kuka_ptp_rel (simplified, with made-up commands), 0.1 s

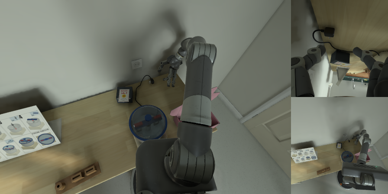R joints 16 67 1 58 -123 -90 -22, 717 -35 129, -13 55 -82, -94 -33 -8, 67, tips 0 -46 176, 30 123 158, 0 44 178, -30 125 157. Torso joints 885. Base. Head -4 57. Camera 11 152 901, 54 -4 -84, -7 -100 0

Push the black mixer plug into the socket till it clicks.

PTP_REL {A1 -0.14, A2 0.47, A3 0.17, A4 0.09, A5 -0.32, A6 0.78, A7 -0.35}
GRIP(68.0)
